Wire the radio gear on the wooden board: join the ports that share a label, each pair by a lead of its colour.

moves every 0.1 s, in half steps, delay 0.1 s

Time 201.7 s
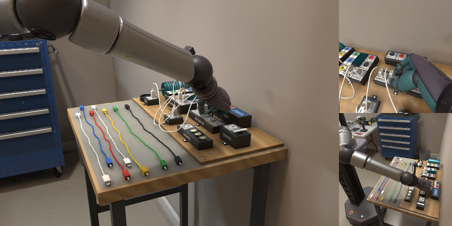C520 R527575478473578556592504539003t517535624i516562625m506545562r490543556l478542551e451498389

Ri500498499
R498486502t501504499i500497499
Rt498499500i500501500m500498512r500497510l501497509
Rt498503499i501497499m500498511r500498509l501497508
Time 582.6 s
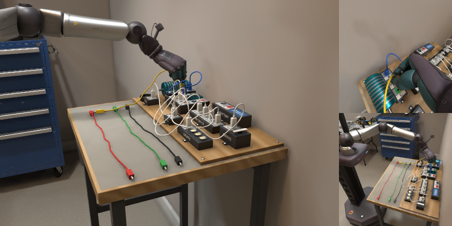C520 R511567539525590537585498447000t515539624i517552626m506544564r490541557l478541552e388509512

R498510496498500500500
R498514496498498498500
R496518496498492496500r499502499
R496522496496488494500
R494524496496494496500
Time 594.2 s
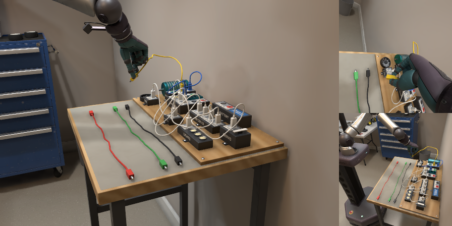C520 R473554515517598493535501594001t515534625i516556626m506545562r490543556l478542551e377470502

R556488531481526459500t503528489i505476489
R558494533479526459500
R560502534480526461500t503527489
R562514534478524461500e484604535
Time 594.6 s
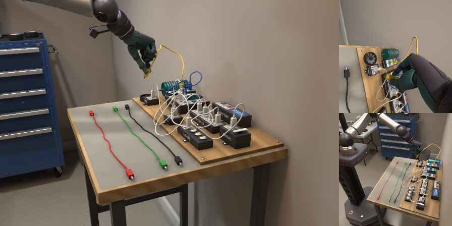C520 R483551519536591479549501587001t514535625i516555626m506545562r490543556l478542551e369479506

R566528532478524463500e492622535
R564544526476524465500e502642532
R561558516476522467500e507654524
R551562507480518473500
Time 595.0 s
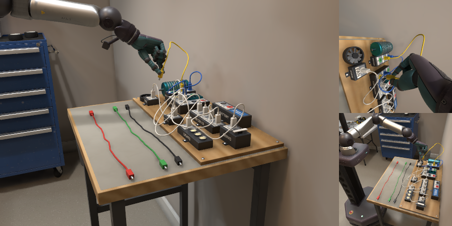C520 R494555524549579462561501579000t514535625i516555626m506545562r490543556l478542551e368497512

R538558500
R524542497496506492500t502520493i503482493
Rt502514496i502488496
R504510496
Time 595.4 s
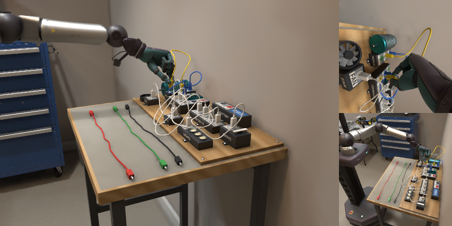C520 R502564525554569451567500574001t514535625i516556626m506545562r490543556l478542551e371515514

hold
hold
hold
hold
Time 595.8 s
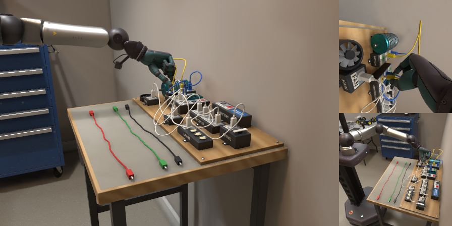C520 R502565524554569451567500574001t514535625i516556626m506545562r490543556l478542551e371516514

hold
hold
R500506498
R502514496
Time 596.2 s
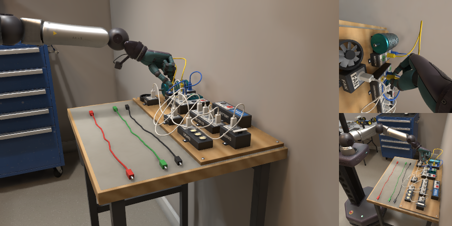C520 R502565524554569451567500574001t514535625i516556626m506545562r490543556l478542551e371516514

R507514490
R515508483
R521502477
R522498475
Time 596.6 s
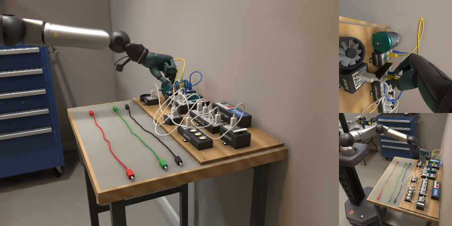C520 R504567523554569451567500574001t514535625i516556626m506545562r490543556l478542551e373516514

R517498481e516502499
Re508508500
R502498494500500498500
hold
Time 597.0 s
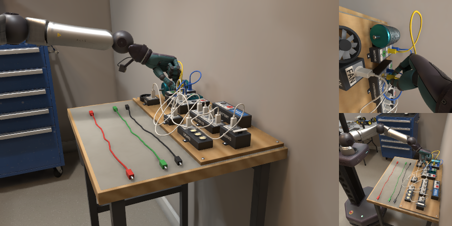C520 R506567521554569451567500574001t514535625i516556626m506545562r490543556l478542551e375516514

hold
R500498498
R500498498502500498500
R496498496505500492500
R494498494509500487500
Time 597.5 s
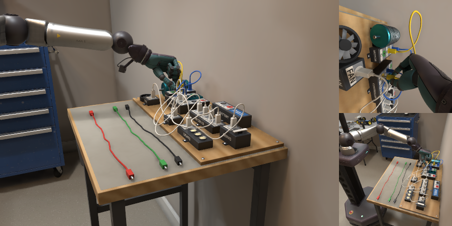C520 R506567521554568451567500574001t514535625i516556626m506545562r490543556l478542551e375516514

R490498493511500483500
R492500493509500485500
R494506494507500490500
R498508494
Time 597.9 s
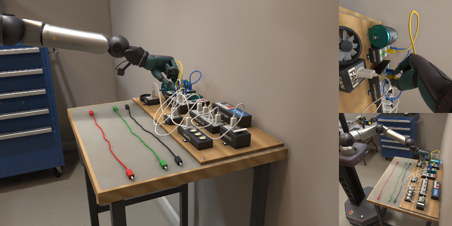C520 R505567520560566455567490574001t514535625i516556626m506545562r490543556l478542551e371516514

R498510494504500496500
R496510496504500496500
R494510496506500496500
R492510496506500496500t503517494i503484494
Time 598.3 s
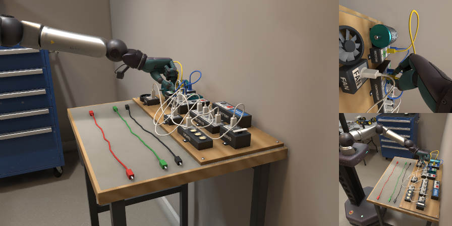C520 R505569520562565456566487574001t513535625i516556626m506545562r490543556l478542551e371517514

Rt503519493i503482493
Rt504521493i504480492
Rt504523492i504477491
Rt505524491i501475489
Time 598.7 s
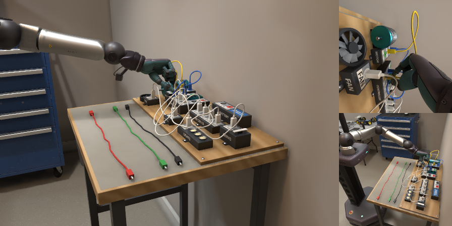C520 R504569520563565458566484573000t512537624i519557627m506545562r490543556l478542551e369520513

Rt507522491i496475488
Ri501473487
hold
hold
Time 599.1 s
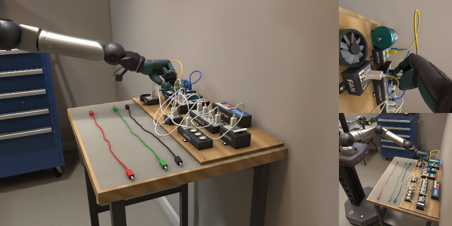C520 R504570521563565458566483573000t507539623i517557627m506545562r490543556l478542551e369520513

hold
hold
hold
hold
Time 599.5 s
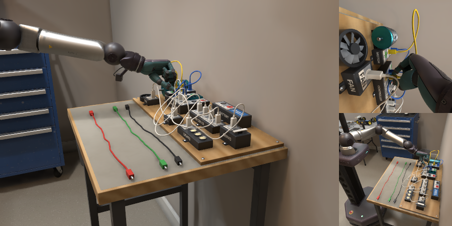C520 R504570521563565458566483573000t507539624i517557627m506545562r490543556l478542551e369520513

hold
hold
hold
hold
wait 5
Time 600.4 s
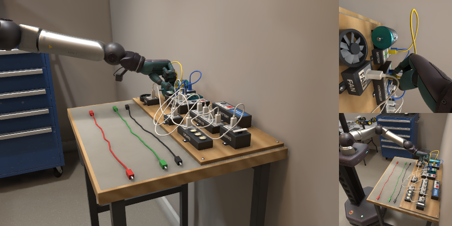C520 R504570520563565458566483573000t507539624i517557626m506545562r490543556l478542551e369520513

hold
hold
hold
hold
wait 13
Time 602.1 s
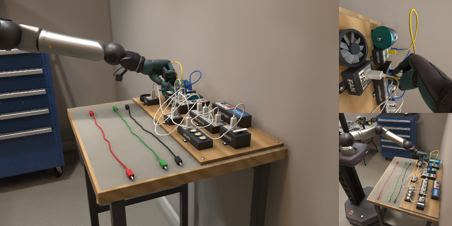C520 R504570520563565458566483573000t506539623i517557626m506545562r490543556l478542551e369520513

hold
hold
hold
Rt513516495i502482493
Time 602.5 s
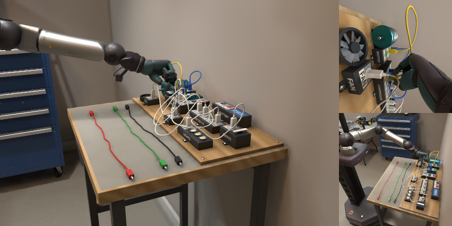C520 R504570520563565458566484573000t502540622i518554625m506545562r490543556l478542551e369520513

Rt514510498i501490496
hold
hold
hold
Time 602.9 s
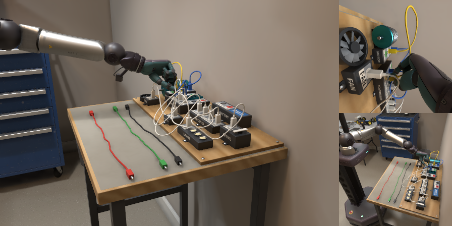C520 R504570520563565458566484573000t504538623i518555626m506545562r490543556l478542551e369520513

hold
hold
hold
hold
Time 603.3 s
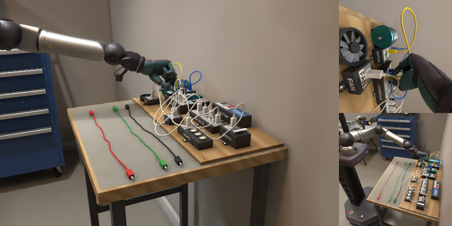C520 R504570520563565458566484573000t506538624i518556626m506545562r490543556l478542551e369520513

hold
hold
R500494500t510511498i501488496
R500492502t509510498i500489496m500500501
R500492502t509509498i500490497r500500501
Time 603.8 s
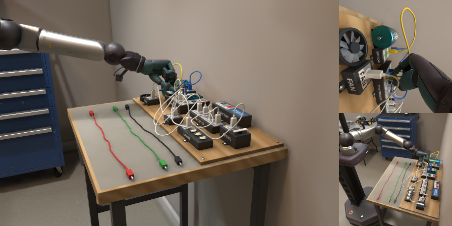C520 R504570520563565457566484573000t506537624i517556626m506545562r490543556l478542551e369520513

Rt509509498m500500502r500499501l501500501
Ri501490497r500499502l501499501
Rt508509498i501490497m500499502
Rl500499501
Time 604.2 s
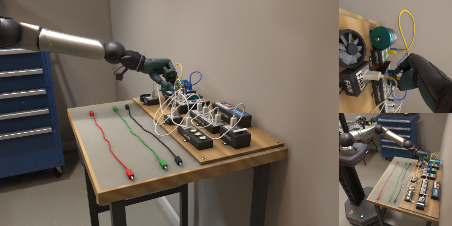C520 R504569521563565458566484573000t511536625i516557627m506545564r490542557l479541552e369518513

Rr500500501
Ri502490497m500500501l500500501
Rt503509498r500500501
Rm500500501
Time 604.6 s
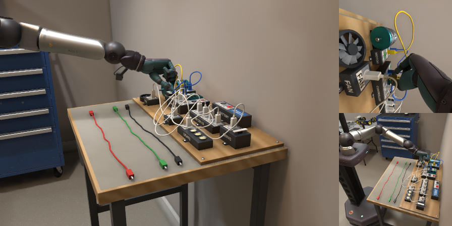C520 R504569521563565458566484573000t512536625i516558627m506544566r490542558l478541553e369518513

hold
hold
hold
hold
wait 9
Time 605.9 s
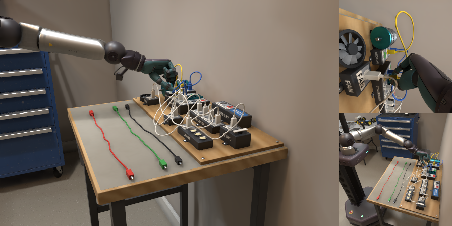C520 R504569521563565458566484573000t512536625i516557627m506544566r490542559l478541553e369518513

hold
hold
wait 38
R500498494506502504500
R500496494513502509500
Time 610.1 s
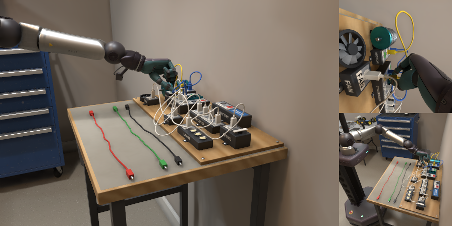C520 R504569521563565458566484573000t513535625i516557627m506544566r490542559l478541553e369518513

R500496492519502513500
R500494492521500513500
hold
R498496496
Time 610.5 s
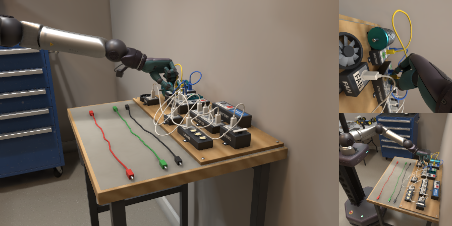C520 R504569520559572463568482571000t513535625i516557627m506544566r490542559l478541553e371517514

R498498498504500502500
R498498498
hold
hold
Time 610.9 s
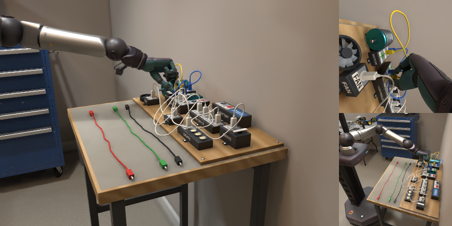C520 R504569520557574465568480571000t513535625i516557627m506544566r490542559l478541553e371518514

hold
hold
hold
hold
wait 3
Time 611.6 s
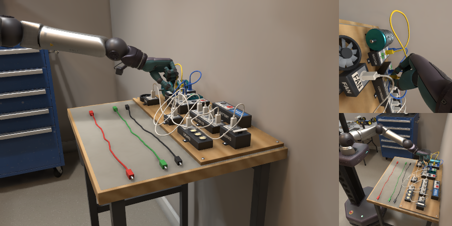C520 R504569520557574465568480570000t513535625i516557627m506544566r490542559l478541553e371518514

hold
hold
hold
hold
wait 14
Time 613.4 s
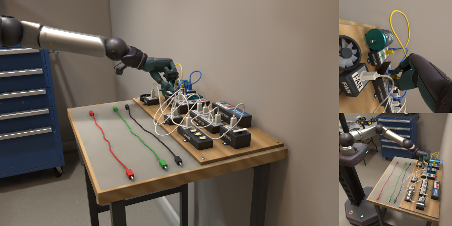C520 R504569520557574465568480570000t513535625i516557627m506544566r490542559l478541553e371518514

hold
hold
hold
hold
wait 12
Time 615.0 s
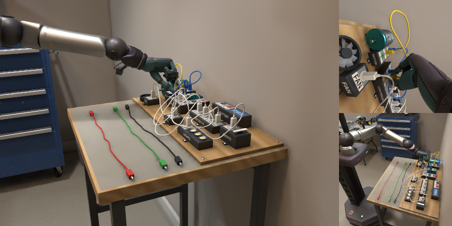C520 R504569520557574465568480570000t513535625i516557627m506544566r490542559l478541553e371518514

hold
hold
hold
hold
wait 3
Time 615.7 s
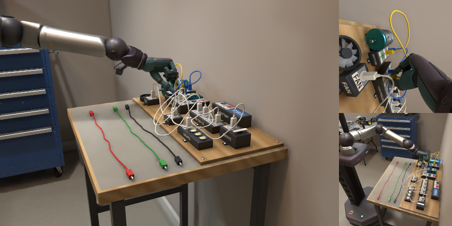C520 R504569520557574465568480570000t513535625i516557627m506544566r490542559l478541553e371518514

hold
R502500496t503510497i501489496
R504500496t503511497
R504502496m500500499
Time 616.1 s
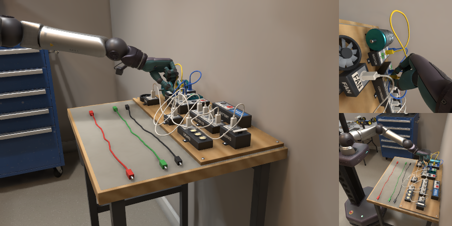C520 R504569520557574466568480570000t513535625i516557627m506544566r490542559l478541553e371518514

R502502496
R500504496
R500504496
R498504498
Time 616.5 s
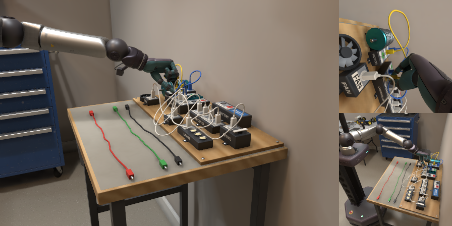C520 R505570520557574466568480570000t513535625i516557626m506544565r490542559l478541553e371518514

R498506498
Ri502489497r500500499l500500499
Rt503513496i502487496m500500499
Rt504514496i503485495m500501498r500501498l500501498
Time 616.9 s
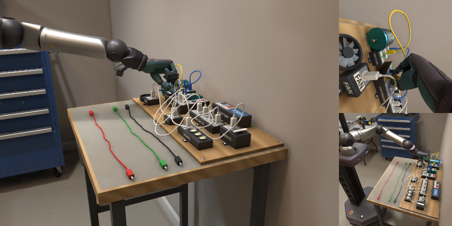C520 R505570520557574465568480570000t512535625i516557627m506544565r490542558l478541553e371519514

R500502496t504516495i503484494
Rt504517495i503483494
Rt504518494i502481493m500500499
Rt504520493i502480492r499500499
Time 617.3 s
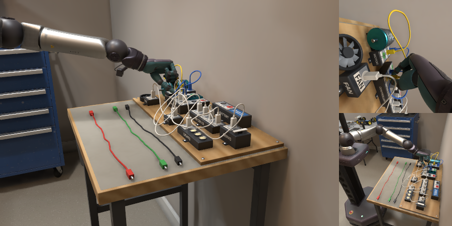C520 R505570520557574466568480571000t512536625i518557627m506545564r490543557l478542551e371519513

Rt505520493i503479492
R498504496
R498506494t505519493i498479491
R498504494i492489494
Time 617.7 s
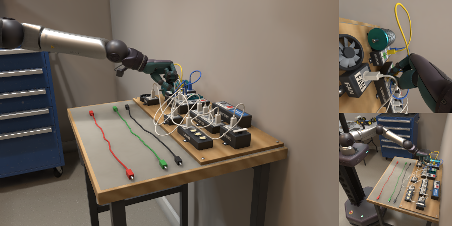C520 R504571520557574466568480571000t511548621i526547624m506545563r489543556l478542551e371519513

R498502496t504503499i497495497
Rt507505499i500493497
hold
hold
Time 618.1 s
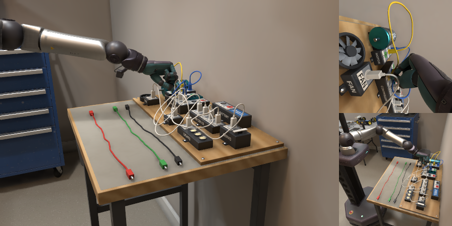C520 R504572520557574466568480570000t508551620i518543622m506545563r489543556l478542551e371520513

Rt508506498
Ri501492496
hold
Rt507506498
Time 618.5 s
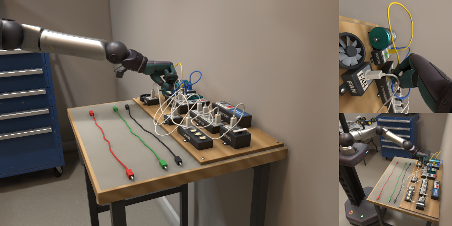C520 R504572520557574465568480570000t510551620i521542622m506545563r489543556l478542551e371520513

Ri497495497
Ri497497498
hold
Ri498495498
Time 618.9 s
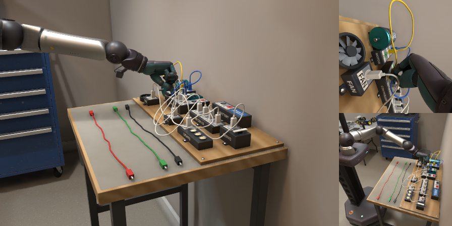C520 R504572520557574465568480570000t511552620i521542622m506545563r489543556l478542551e371520513

Ri500493497
hold
hold
Ri498495497
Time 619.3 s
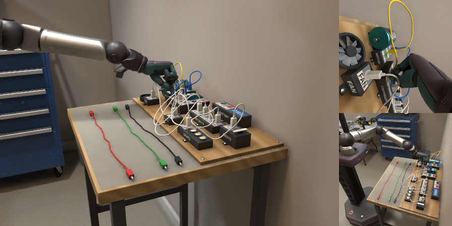C520 R504572520557574466568480570000t511552620i522541622m506545563r489543556l478542551e371520513

hold
R498492498t505509496i498493496
R496480502t505510496i498493496
R496470504502504506500t505506497i498495497m500500501r500500501l500500501
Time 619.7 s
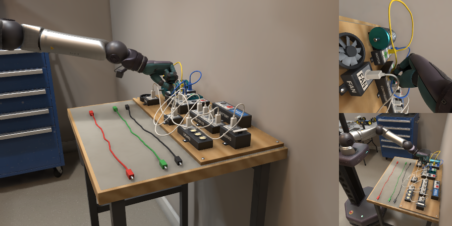C520 R504571520557574465568480571000t511553619i520541621m506545563r489543556l478542551e371520513

R497466510505508516500t506493502i499506501m500498504r500500503l501498503
R501468512510512525500t505481505i497519504m500499506r501498507l501499505
R505470512512516531500t504477505i495523504m500499506r501498508l501499504
R507474510512520533500m500500506
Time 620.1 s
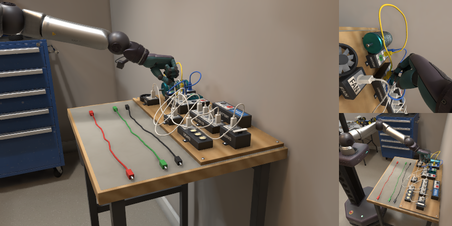C520 R504567522549580466573485567000t509548620i519545621m506544568r490541561l478540555e374508513

R508478507512522535500m500500506r500499503l500500502
R510482507514522533500m500499503l500500502
R513484511516522533500i499501500m500500502
R511486509514518527500l500500501
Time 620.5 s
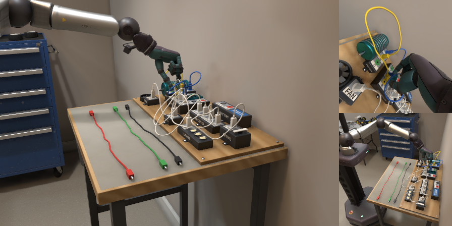C520 R504564524529590467582495557009t515530624i516564625m507543574r490540566l478540558e382502512

R506490504509512517500l500499501
R500494500
R498496498502502502500
R498498498l501500501
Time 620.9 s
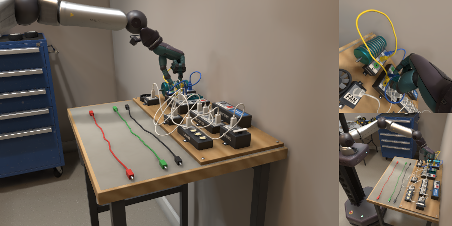C520 R505563525517594470586500551010t515529624i515564625m507544574r490540566l478539559e388500511

hold
R498500498502502498500
R496504496509512491500
R494508494517522485500
R492510493523528479500e455540511
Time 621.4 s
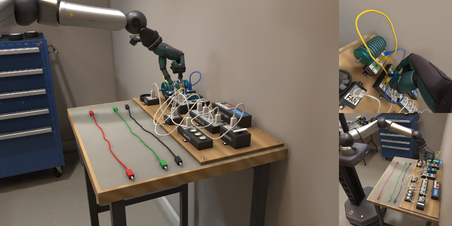C520 R505563525519594472588497548010t515529624i515564625m507544574r490540566l479539560e385501512

R492510493525532476500e451552511
R494510492524532474500e448564509
R496510492522532473500
R496512492520532471500
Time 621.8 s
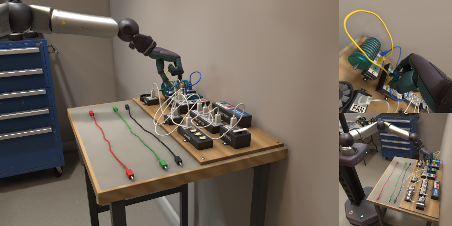C520 R504565525525595480593482533010t515529624i515564625m507544574r490540566l479539560e379507513

R496510494520530469500
R496514494518528471500
R498518494514524473500
R502520494
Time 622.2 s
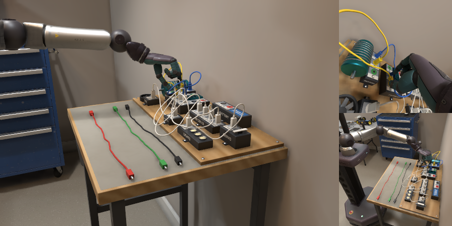C520 R504567524538591485592464514010t515529624i515564625m507544574r490540566l479539560e372522513

R506520494
R506514496
hold
hold
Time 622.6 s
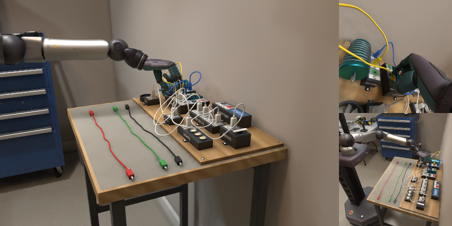C520 R505570524544589485590457507010t515529624i515564625m507544574r490540566l479539560e370532512

Rt500505500i500496500
hold
Rt500505500i500496500
Rt500504500i500496500
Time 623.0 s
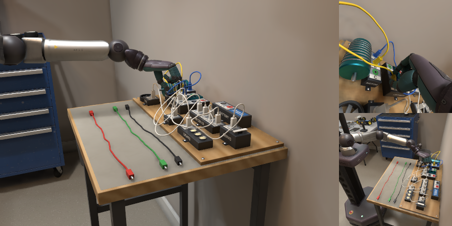C520 R505571524544589485590457507005t515533624i515562625m507544574r490540566l479539560e371532512

Rt500504500i500496500
Rt500501500i500499500
Rt501510497i502490497m500500499r500501499l500500499
Rt502519493i503482493m500500497r500500497l500500497
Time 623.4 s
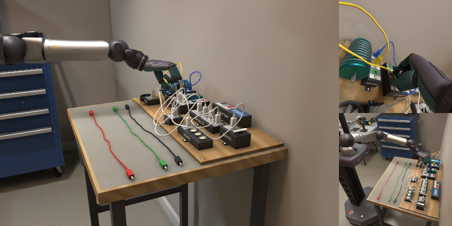C520 R505571524544589485590457507002t515535625i516560626m507544574r490540566l479539560e371532512

Rt502524490i504477490
Rm500500497r500500497l501500497
Rm500500497r500500497
Ri502477490m500500497r500500497l500500498
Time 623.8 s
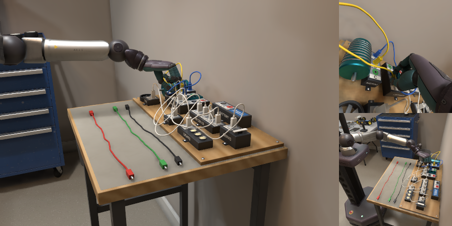C520 R505571524544589485590457507000t514538624i518558626m507544571r491540563l479539557e371532512

Rm500500497r500500497l500500498
hold
Rm500500497r499501497l500501498
hold
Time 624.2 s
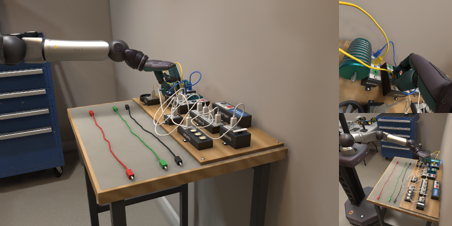C520 R505571524544589485590457507000t512538624i516558625m507544567r490540558l479540553e371532512

Rm500500497l500501498
R498496498
R494488500t505520492i504478491m500501498r500502499l500501499
R490480505502502500500
R490474507510510505500
